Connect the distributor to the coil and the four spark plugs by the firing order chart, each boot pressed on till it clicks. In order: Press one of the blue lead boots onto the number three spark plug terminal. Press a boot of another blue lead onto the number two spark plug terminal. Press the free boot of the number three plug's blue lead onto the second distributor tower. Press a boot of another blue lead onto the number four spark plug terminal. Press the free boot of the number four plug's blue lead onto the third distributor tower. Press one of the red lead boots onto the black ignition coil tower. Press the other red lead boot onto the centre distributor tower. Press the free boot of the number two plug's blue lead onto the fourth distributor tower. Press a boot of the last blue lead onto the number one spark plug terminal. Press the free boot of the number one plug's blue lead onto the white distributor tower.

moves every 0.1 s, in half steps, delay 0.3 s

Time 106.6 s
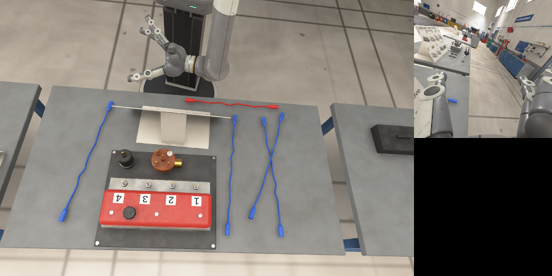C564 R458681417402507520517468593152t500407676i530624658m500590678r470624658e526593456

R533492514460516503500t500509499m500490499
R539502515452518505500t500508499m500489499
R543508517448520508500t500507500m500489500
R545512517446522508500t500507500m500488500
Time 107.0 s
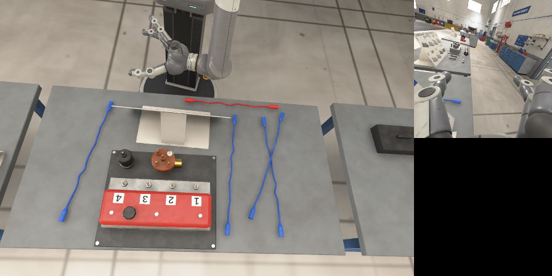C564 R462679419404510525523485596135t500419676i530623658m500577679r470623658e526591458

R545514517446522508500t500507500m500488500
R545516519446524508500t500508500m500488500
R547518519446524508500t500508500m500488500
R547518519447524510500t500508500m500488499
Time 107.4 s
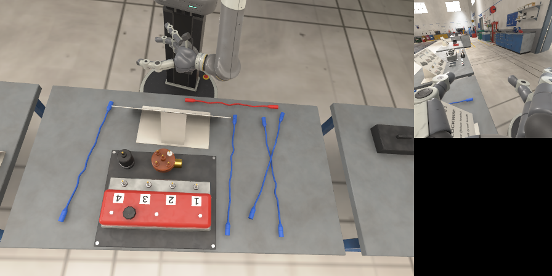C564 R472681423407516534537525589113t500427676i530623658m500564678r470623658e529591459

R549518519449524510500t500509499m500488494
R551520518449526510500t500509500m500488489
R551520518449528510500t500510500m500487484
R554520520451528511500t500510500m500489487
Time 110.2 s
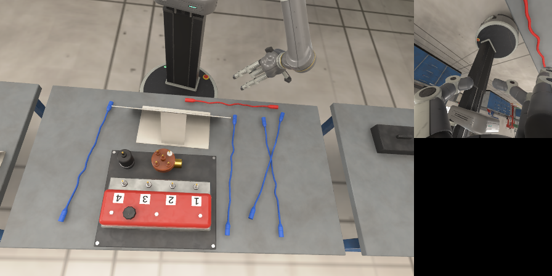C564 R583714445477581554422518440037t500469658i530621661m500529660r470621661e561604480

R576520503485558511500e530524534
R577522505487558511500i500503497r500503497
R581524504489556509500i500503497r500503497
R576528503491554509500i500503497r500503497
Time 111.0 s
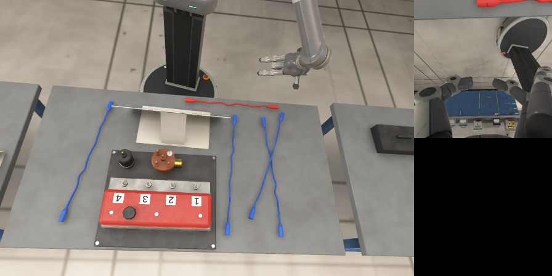C564 R618724446503589545402494518037t500469658i530617664m500529660r470617664e573617491

R506516498
Ri500505496r500505496
Ri500505496r500505496
hold
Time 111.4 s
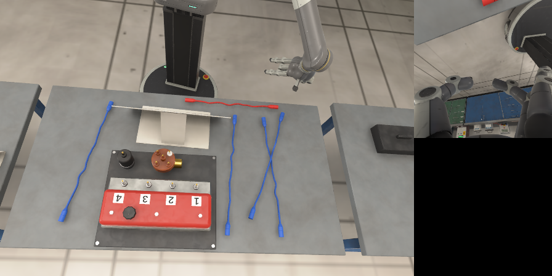C564 R627732446510590542408492538037t500469658i530619662m500529660r470619662e575623492

hold
B501500500
B509500501
B523500503
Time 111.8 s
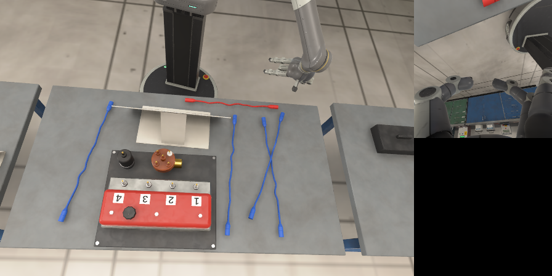C564 R627732446510590542408493538037t500469658i530624658m500529660r470624658e575623492

B538500505
B549500506
B554500506
B555500507
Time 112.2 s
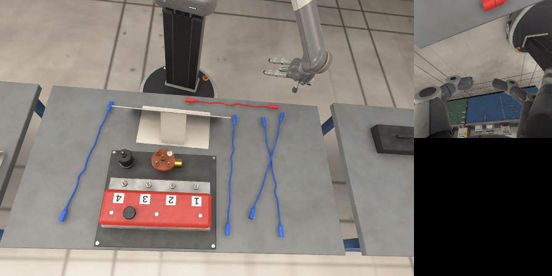C564 R626732441510590542407493537037t500469658i530625657m500529660r470625657e574622484

B552500507
B545500506
B533500504
B518500503
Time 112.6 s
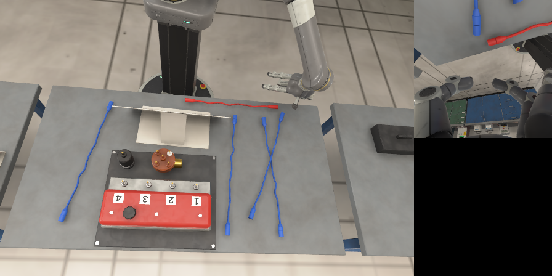C564 R622732420509590542407493535037t500469658i530625657m500529660r470625657e570623462

hold
hold
hold
hold
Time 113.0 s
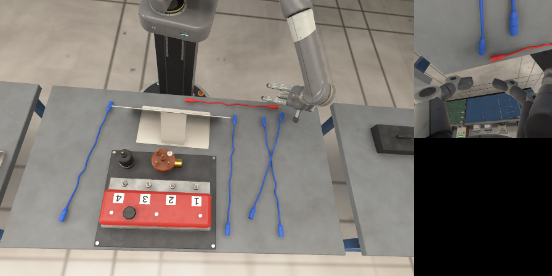C564 R621732409509590543406493534037t500469658i530625657m500529660r470625657e568623454

R496516488 B500500500
R489530478500502500500
R483536465500504500500
R483536457500504500500
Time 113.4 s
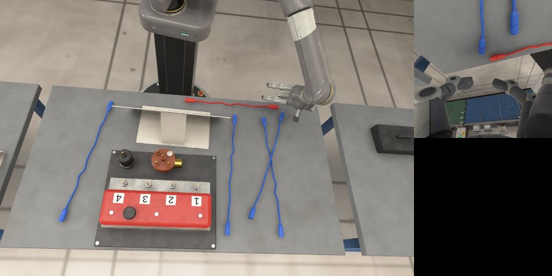C564 R621732409509590542406493534037t500469658i530625657m500529660r470625657e568624453

R487544472
R496550492
R500544502
R500532502
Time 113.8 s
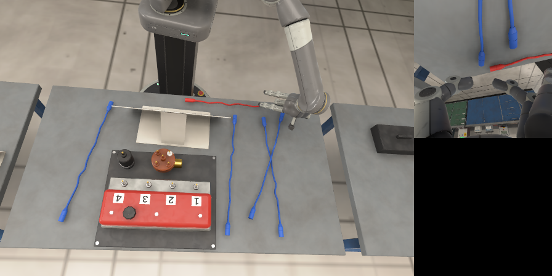C564 R618740402509590542407492536037t500469658i530625657m500529660r470625657e568631446

R498514500
R498504500
hold
hold
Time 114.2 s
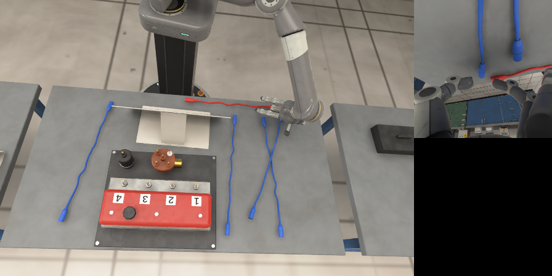C564 R618749402509590543407492536037t500469658i530625657m500529660r470625657e568635445

hold
R500510502
R500522504
R500528504
R500528504
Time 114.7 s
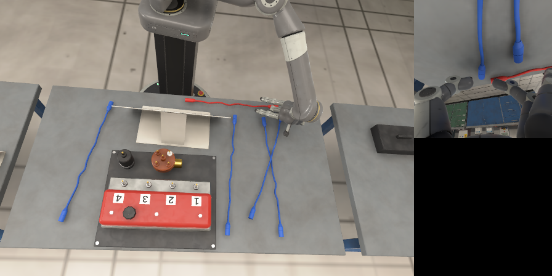C564 R618749402509590542407493536037t500469658i530625657m500529660r470625657e568636445

R500528504
R500528504
R500522504
R500516504
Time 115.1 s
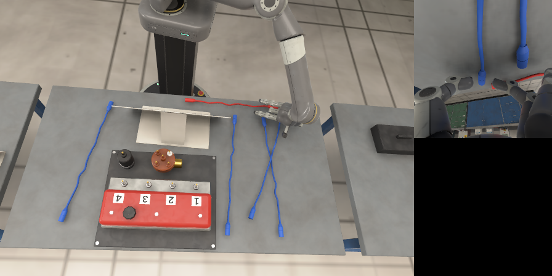C564 R618756403509590542407492536037t500469658i530625657m500529660r470625657e569640445

R500508502
R500504502t500500501
hold
hold
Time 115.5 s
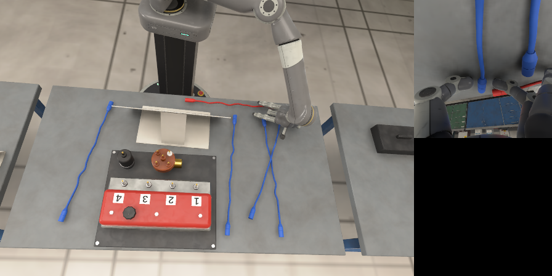C564 R618760403509590542407493536037t500469657i530625657m500529660r470625657e569642444

Rt500503501m500496500
Rt500504501m500495500
hold
Rt500503501m500495500
Rt500502501m500495500
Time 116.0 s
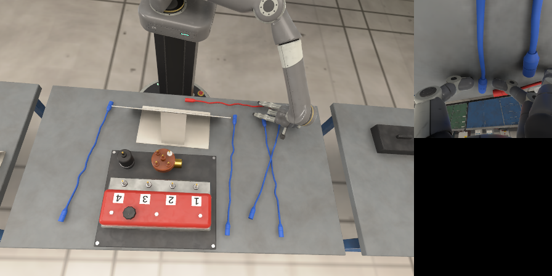C564 R618760403510590542407493536032t500471657i530625657m500526660r470625657e569642444

Rt500502500m500495500
Rt500503500m500495500
Rt500503500m500495500
Rt500503501m500495500
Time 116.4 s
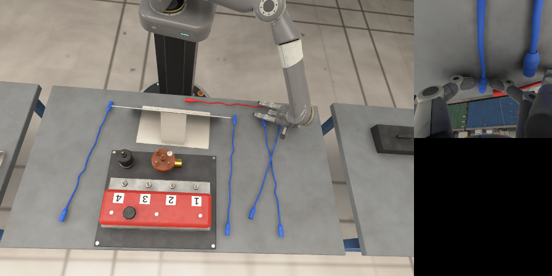C564 R618760404510590542407493536024t500474657i530625657m500521660r470625657e569642444

Rt500504501m500495500
Rt500504501m500495500
Rt500501500m500501500
Rt500505497i500497503m500490494r500497503
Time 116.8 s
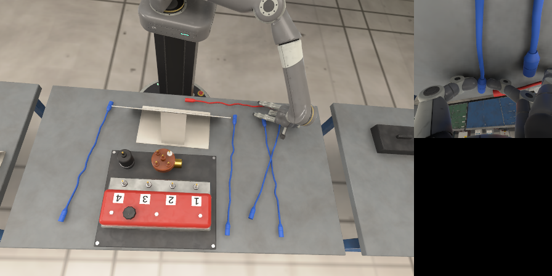C564 R618760404510590542407493536015t500477657i530625657m500516660r470625657e569642444

Rt500512493i500493506m500479486r500493506
Rt500517490i500493506m500471480r500493506
Ri500492506m500473482r500492506
Rt500518491i500492506m500472482r500492506
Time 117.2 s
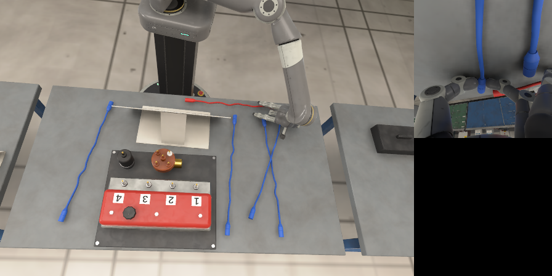C564 R618760404510590542407493536011t500479657i530623658m500514659r470622659e569642444

Rm500472481r500492506
Rt500518490i500492506r500492505
R500498500498500498500r500492505
R498474496498500496500i500492506r500492505e502476514
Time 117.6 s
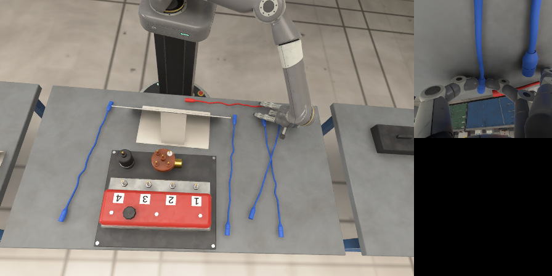C564 R618760404509590542407492536010t500480657i530620661m500513660r470613667e569643444

R498444492498500492500i500492506r500492505
R491416484498500488500t500516491i500492505m500473482r500493504
R487400474498500486500t500513493i500492505m500478486r500494503
R483390467495498484500t500510495i500492505m500483490r500495502
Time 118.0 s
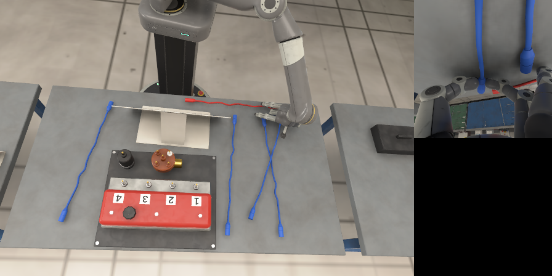C564 R618754403511591541407495536010t500480657i530613666m500513660r470603673e569637446

R481386463495498482500i500492505m500482489
R477384459493498478500t500512493i500492505m500479487r500497501e464412499
R475386457493498478500t500514492i500493504m500476485r500498501
R475388457493498478500t500516491i500496502m500474482
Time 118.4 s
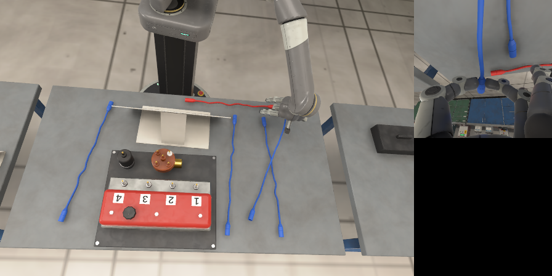C564 R615731396522590538407508536010t500480657i530604672m500513660r470596676e564617447

R472388453491498476500t500518490m500472480r500499500
R468388453491498476500
R468388453491498476500t500519489i500499500m500470479e446436494
R466392451489498474500e446442496
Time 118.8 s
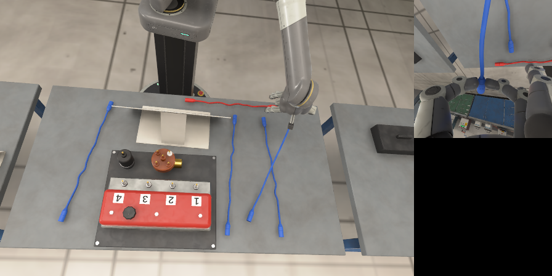C564 R609706386538587532410527534010t500480657i530597676m500513660r470594677e553599446

R464394451487500474500e444446496
R462394449487500474500i500498500e442448494
R458394449487500474500t500518490i500498501m500472481e442454492
R456398447485500472500m500471480e442458494
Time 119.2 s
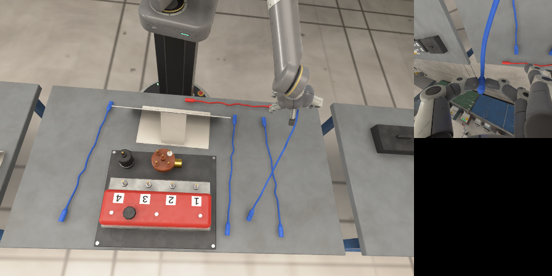C564 R602681375554580525417547530010t500480657i530596676m500513660r470594676e541585445

R452402448483502473500t500516491m500473482
R446402448483504475500t500518490m500471480
R442404446481504475500t500515492i500498501m500475484r500498501
R436410446479504475500t500512494i500496502m500480488r500495502
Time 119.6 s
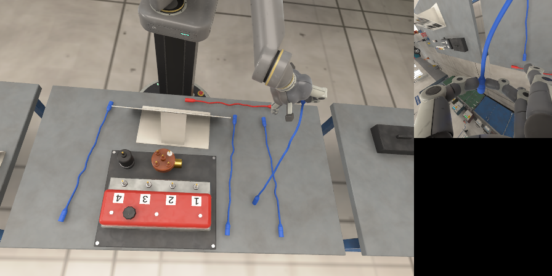C564 R593658363569570515428566523010t500480658i530594677m500513660r470594676e528575444

R430416446477506477500t500510495i500497501m500483490r500496502
R424422446475508477500t500509496i500499500m500484491r500499500
R418428449473508477500i500501499r500502499e456484501
R410436449471512479500t500510495i500503499m500483490r500503499e460484503
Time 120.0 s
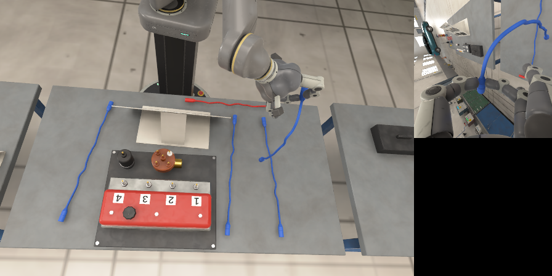C564 R579638351582558502443581514010t500480658i530591678m500513660r470591678e515568444

R402446449469514481500r500503499
R396456451467516483500
R390468456467520485500
R389478460468522489500t500512494i500500499m500480488
